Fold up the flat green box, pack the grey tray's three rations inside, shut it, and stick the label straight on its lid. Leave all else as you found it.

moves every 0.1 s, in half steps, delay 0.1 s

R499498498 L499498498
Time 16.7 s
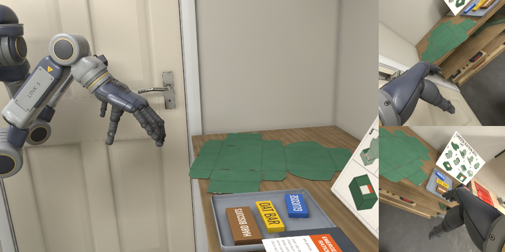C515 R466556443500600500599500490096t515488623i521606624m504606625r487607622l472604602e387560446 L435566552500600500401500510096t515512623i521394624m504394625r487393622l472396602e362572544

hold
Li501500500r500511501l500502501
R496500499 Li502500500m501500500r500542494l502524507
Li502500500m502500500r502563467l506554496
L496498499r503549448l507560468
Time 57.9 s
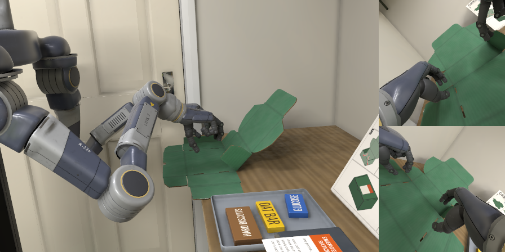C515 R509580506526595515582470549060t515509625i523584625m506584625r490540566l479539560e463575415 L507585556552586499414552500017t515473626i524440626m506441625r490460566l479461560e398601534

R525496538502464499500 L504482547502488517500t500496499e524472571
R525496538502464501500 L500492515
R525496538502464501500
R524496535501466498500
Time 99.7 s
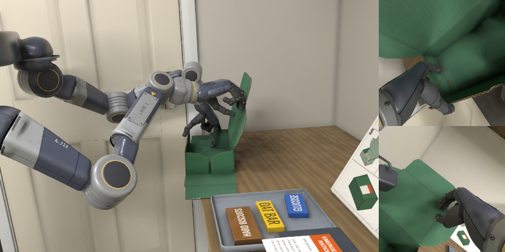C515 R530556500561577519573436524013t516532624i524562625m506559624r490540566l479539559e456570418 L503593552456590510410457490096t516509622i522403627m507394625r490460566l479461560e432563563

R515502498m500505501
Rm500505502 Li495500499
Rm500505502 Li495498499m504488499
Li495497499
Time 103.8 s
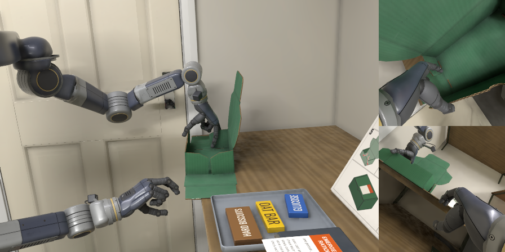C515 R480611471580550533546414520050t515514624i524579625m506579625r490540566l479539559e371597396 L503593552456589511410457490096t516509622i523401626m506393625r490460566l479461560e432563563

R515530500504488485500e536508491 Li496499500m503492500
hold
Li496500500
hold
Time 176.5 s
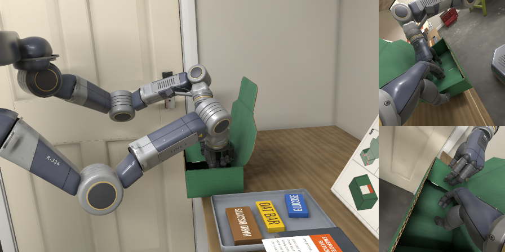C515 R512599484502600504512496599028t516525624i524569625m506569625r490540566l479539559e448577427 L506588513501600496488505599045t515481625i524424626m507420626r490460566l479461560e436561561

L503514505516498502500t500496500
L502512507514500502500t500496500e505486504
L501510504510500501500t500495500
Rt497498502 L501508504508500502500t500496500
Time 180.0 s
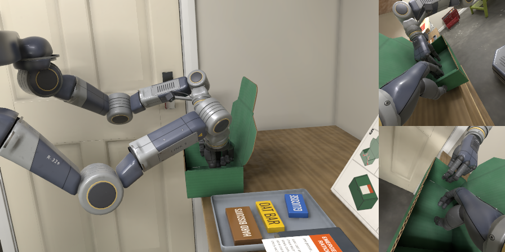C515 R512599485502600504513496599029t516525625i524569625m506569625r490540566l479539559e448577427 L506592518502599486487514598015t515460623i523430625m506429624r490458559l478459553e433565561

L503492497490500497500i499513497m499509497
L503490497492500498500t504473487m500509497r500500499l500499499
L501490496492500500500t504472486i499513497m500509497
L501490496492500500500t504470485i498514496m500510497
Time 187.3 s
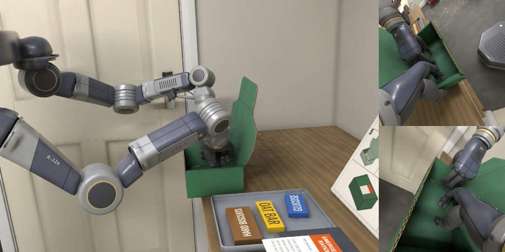C515 R512599485502600504512496599029t516525624i524569625m506569625r490540566l479539559e448577427 L506593516498597524488476596017t515465623i523435623m506432623r490457561l479460555e441555560

Li499509498r500499498l500499498
hold
hold
L501500496494498500500m500510496r500501499l500499499
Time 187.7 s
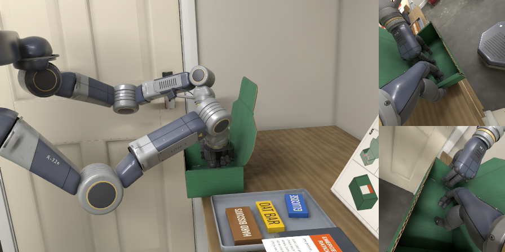C515 R512599485502600504512496599029t516525624i524569625m506569625r490540566l479539559e448577427 L506593517497597524488476596014t515463623i523436624m506434624r490455559l478459552e441555560

Rt498498501 L502498499488498499500
L502498501484500498500r500501499l500499499
L502496501484500500500i499508497r500501499
L502496501484498500500m499507497
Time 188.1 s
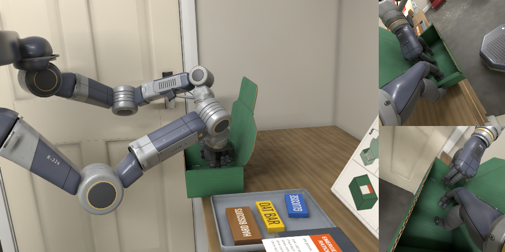C515 R512599485502600504512496599029t516525624i524569625m506569625r490540566l479539559e448577427 L506593517499599517488483598012t515463623i523436624m506435623r490455558l478458551e439557561

L502496501484498500500t503470484
L502496501488498499500
Li500506498m500505498
Lt504465482i499510497m500510497
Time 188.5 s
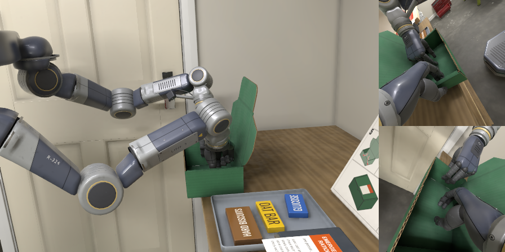C515 R512599485502600504513496599029t516525624i524569625m506569625r490540566l479539559e448577427 L506593517500600508488492599011t515463623i522438623m506436623r490455557l478458551e437559561

hold
Lr500501499
Li499510497
Rt497498501
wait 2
L502498499494500500500
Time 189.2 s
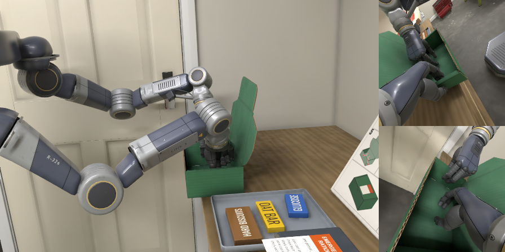C515 R512599485502600504512496599029t516525624i524569625m506569625r490540566l479539559e448577427 L506593517500600507488493599011t515463623i523438624m506437624r490455557l478458551e437559561

L502496501485500500500
L501494502484498500500
L501492502482498499500t503465481i499510496
L501492502482498499500
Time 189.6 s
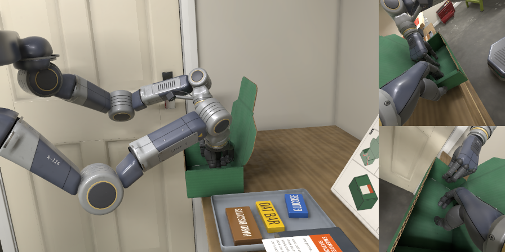C515 R512599485502600504512496599029t516525624i524569625m506569625r490540566l479539559e448577427 L506592517501600498488502599010t515463623i522438624m506437624r490455557l478458551e436561561

L501490502482498499500
Rt497499501 L502492501487498501500
Lt504467482r500501499
Lt504465482i499512496m500512496
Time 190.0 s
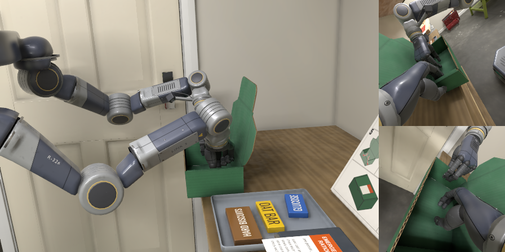C515 R512599485502600504513496599029t516525624i524569625m506569625r490540566l479539559e448577427 L506592518502599488488512599009t514461623i523438624m506437624r490456557l478458551e434564561

hold
Lt504465481
Lm499511495
Lt504465481
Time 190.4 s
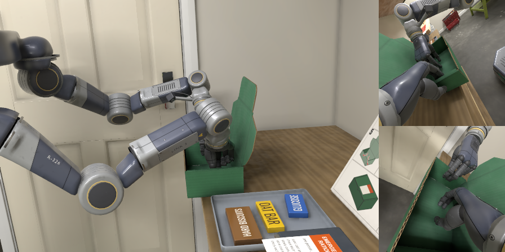C515 R512599485502600504513496599029t516525624i524569625m506569625r490540566l479539559e448577427 L506592518502599488488512598008t514461624i523439624m507437625r490456557l478458551e434564561

hold
L501494496
L501492498494500500500
L501490498490500499500
L501490498488500499500e496500505
L501488498485500500500
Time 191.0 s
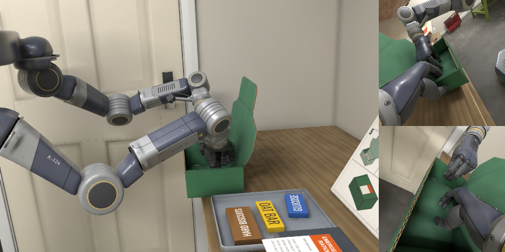C515 R512599485502600504513496599029t516525624i524569625m506569625r490540566l479539559e448577427 L506591518503599484488516598008t514461624i523439624m507438625r490456557l478458551e433565561

L501488498485500500500
L501488498488500499500
L501490498492500500500t505465481
hold
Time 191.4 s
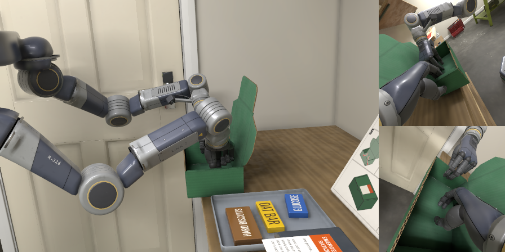C515 R512598485502600504513496599029t516525624i524569625m506569625r490540566l479539559e448577427 L506591518503597475488525596007t514460623i523440624m507438625r490456557l478458551e432566561

hold
hold
hold
hold
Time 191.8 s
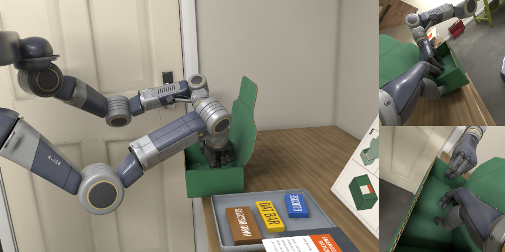C515 R512598485502600504513496599029t516525624i524569625m506569625r490540566l479539559e448577427 L506591518503597475488525596005t514459623i523440623m507439624r490456557l478458551e432566561

hold
L502496492512500501500t505470483
L503500490526500503500t504472485i499508497m499508496
Rt498499500 L501504488532500505500t504474487m499507497
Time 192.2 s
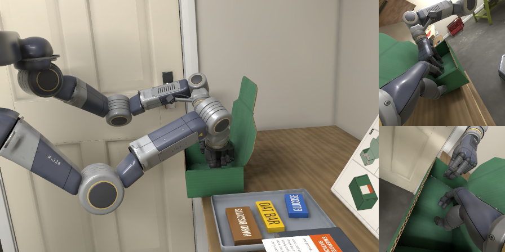C515 R512599485502600504513496599029t516525624i524569625m506569625r490540566l479539559e448577427 L506591518503598481488519597004t514459623i523440624m507439624r490457556l478458551e432565562

L501506490532500505500t504475488i499507498m499506497
L500512492524502504500t504476489i499506498
L500518494514502504500t504477489m500505498
Rt498499501 L501524498508500502500i499505498
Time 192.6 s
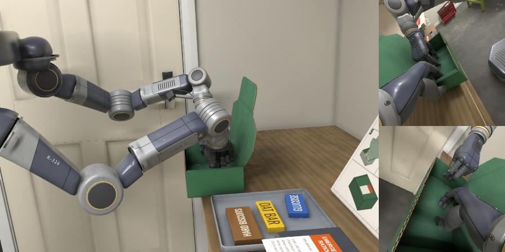C515 R512599484502600504512496599029t515525623i524569625m506569625r490540566l479539559e447577427 L506592518501600500488500599004t514459623i523440623m506439624r490457556l478458551e436561562

L501530498506500502500t504478490m500504499
L500534500503500503500m499507496
Rt500499502 L499538502501500504500m499507497
L499542504498500506500t504479491
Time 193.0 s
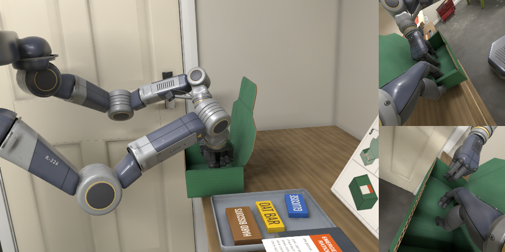C515 R512599484502600504512496599028t514526623i524569625m506569625r490540566l479539559e447577427 L507592518502600501487499599004t514459623i523440623m506439623r490456556l478458551e436561562

L501546504498500506500
L501546504
Rt501498501
Rt501497501
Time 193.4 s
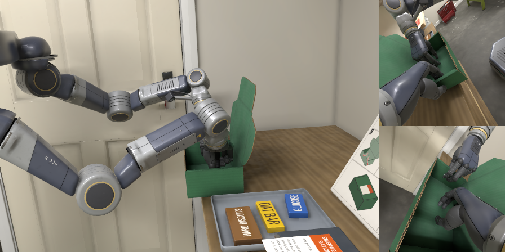C515 R512599484503600505512495599027t514527624i524569625m506569625r490540566l479539559e447577427 L507592518504600499488501599004t514459623i523440623m506439623r490456556l478458551e435562562

Rt502497501
Lt504478490m500507497
R500532500t502496502 L500536500502500509500t504477489i499506498m500508497
R498524499 L502526499
R500518500 L503518497e504494499
R502510499t502496501 L505510495
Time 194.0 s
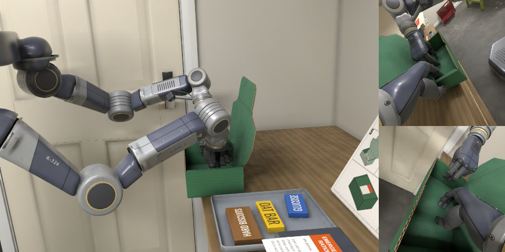C515 R512598484502600504512496599028t514526625i524569625m506569625r490540566l479539559e447578427 L507592518502600499488501599004t514459623i522440623m506439623r490456556l478458551e435562562

R513508497t502496501 L518506496
R526506497 L532504496
R538506496t500498500 L540504496
R544506498 L546504500
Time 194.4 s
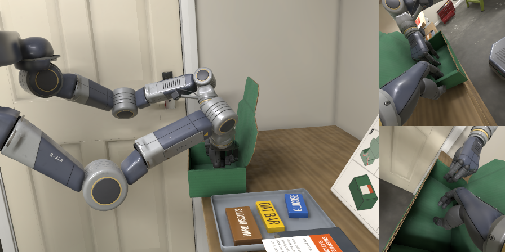C515 R516598485501600505512495599031t518523626i524569625m506569625r490540566l479539559e450575427 L512592518501600499489501599005t514459623i522440623m506439624r490456556l478458551e439559560

R548506501t498500499 L547504502
R548506501 L547504502
R548506501t497501500 L547504502
R544504499t497501500 L545504502
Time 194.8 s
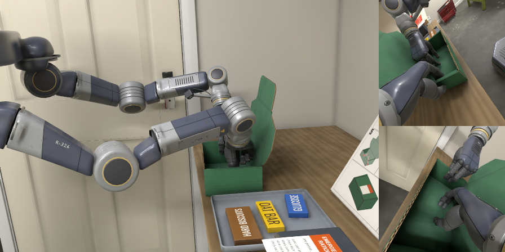C515 R527598485500600505512495599031t518523625i524569625m506569625r490540566l479539559e456565429 L522592518500600500489500599005t514459623i522440623m506438624r490456556l478458551e447553554

R528504497 L527504499
Rt497501500
L498504499
Rt498502500
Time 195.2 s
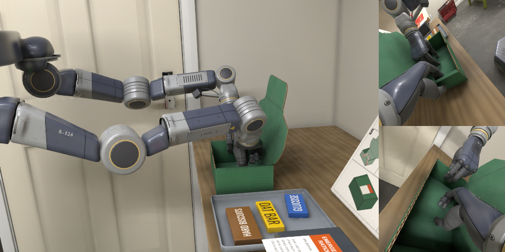C515 R532598485501600505512495599030t516523625i524569625m506569625r490540566l479539559e460557430 L527592519501600500488500599005t514459623i522440623m506438624r490456556l478458551e452548549

Lt504482493i500505499m500507497
Lt501494498i500502500m500502499
Lt500501500i500499500m500499500
Rt498502499 Lt500502500i500498500m500498500
R498506499 Lt500503500i500497500m500497500
Rt498502499 Lt500503500i500496500m500496500
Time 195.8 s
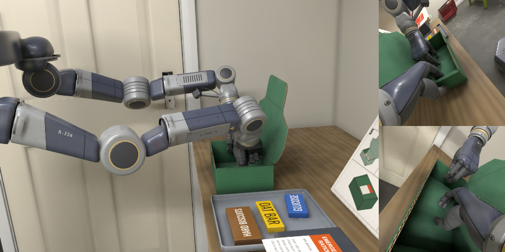C515 R532598485501600505512495599030t516524625i524569625m506569625r490540566l479539559e460557430 L527592519500600500488500599008t513461623i523439624m507437624r490456556l478458551e452548549

Lt501516501i500490501m500491501r500502505l500502503
Rt498503500 Lm500494501l500501503
Li501496501r500502509l501502506
Ll501500503
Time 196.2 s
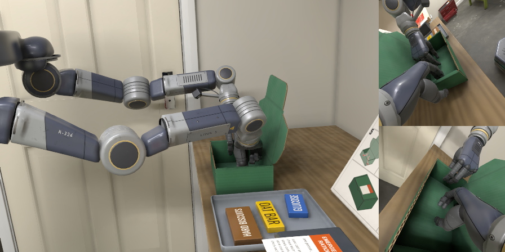C515 R532599485501600505512495599030t515524624i524569625m506569625r490540566l479539559e460557430 L527592519500600499488501599030t514474624i523429625m507429625r490458559l478459553e452548549

Lr500500508l500500503
Li500499500r500500507l500500502
Li500499500r500500507
Lt501500500
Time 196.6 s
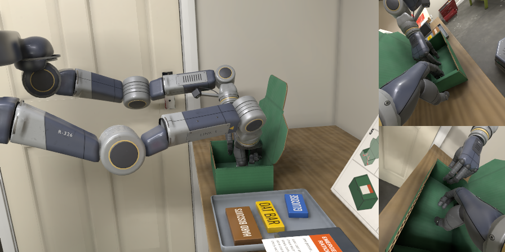C515 R532598485501600505512495599030t515524624i524569625m506569625r490540566l479539559e460557430 L527592519501600499488501599034t514478624i524429625m507429625r490460566l478460558e452548549

Ll501500501
R499502498t500499500i500505500m500505500 L497506497l501501501
R499492498t500489500i500513500m500513500 L499484498501502502500
R499474498t500477500i500520500m500520500 L499458498501504502500r500500502
R497442497t500477500i500519500m500519500 L497440497r500499498
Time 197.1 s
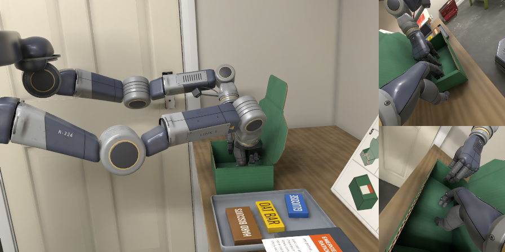C515 R532598485501600505512495599038t515521625i524575625m506574625r490540566l479539559e460557430 L527590519500600499488501599034t515478624i524428625m507429625r490460571l479461559e452547549

R495418495501504498500t500487500i500511500 L494440500500500500500r500500495e507464504
R494412490500508500500 L490450508498492499500r500499497e493482517
R495420482500512500500 L485462517496482499500r500500498e481504530
R494444469502520501500 L481474524492474498500r500500499e466522542
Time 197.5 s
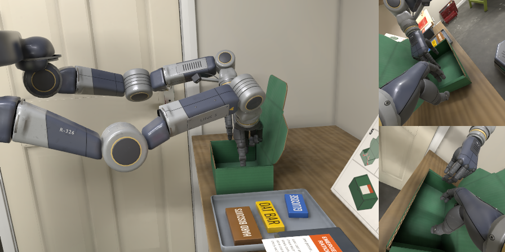C515 R532583484501600505515495599078t514500625i524593625m507593625r490540566l479539559e462554429 L527578520500600499487501599034t515478624i524428625m507429625r490460567l479461559e452542551

R491468456502528501500 L478480529491468495500e458532549
R489486447502532501500 L476484529491466495500e452534547
R489494443502536499500 L476482529491466495500
R487498441502536499500 L476482529490466497500
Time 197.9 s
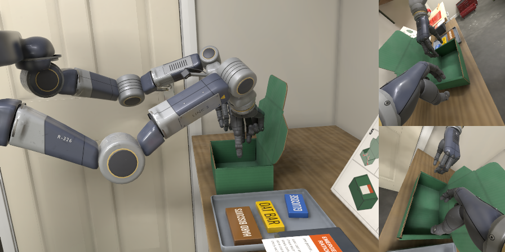C515 R531575476503600506534494594078t514500625i524593625m507593625r490540566l479539559e459561425 L523574526504600493465508593034t515478624i524428625m507429625r490460567l479461559e442548562

R489500441500536500500 L478482529490466497500
R491498442500536500500 L478482529490466497500
R489498443502536501500 L478484527493468496500
R488498447502536501500 L486488515495480496500
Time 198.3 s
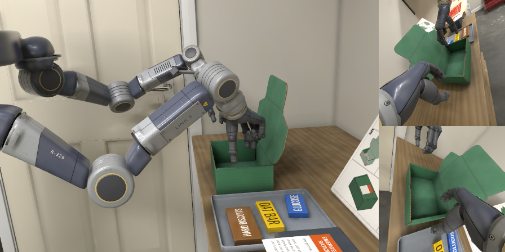C515 R529574463505600506559492581078t515500625i524593625m507593625r490540566l479539559e454571420 L518570532509599488442515580034t515478624i524428625m507429625r490460567l479461559e432555569

R489500449500536500500 L493496502498494499500
R491502456500536500500
R490502462499536502500
R489502466499534502500 L499498498
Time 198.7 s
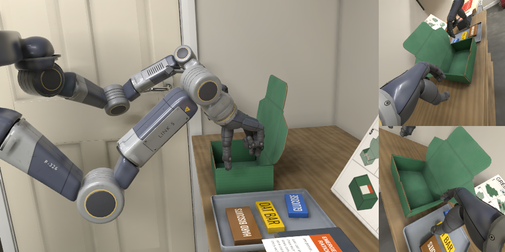C515 R527574453507600506579491561078t514500625i524593625m507593625r490540566l479539559e450577418 L517568534512598486435518574034t515478624i524428625m507429625r490460567l479461559e428557570

R488502470499534502500
R487504472499536504500
R488502474497536503500
R488504474498536501500
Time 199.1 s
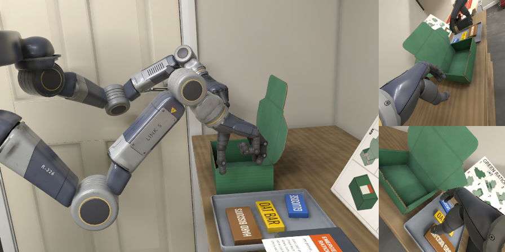C515 R525575446506600504593493537078t514500625i524593625m507593625r490540566l479539559e446581418 L517568534511598486435518574034t515478624i524428625m507429625r490460567l479461559e428557570

R489504472499536502500
R489504472499536502500
R489506470499534504500
R491514458499526504500
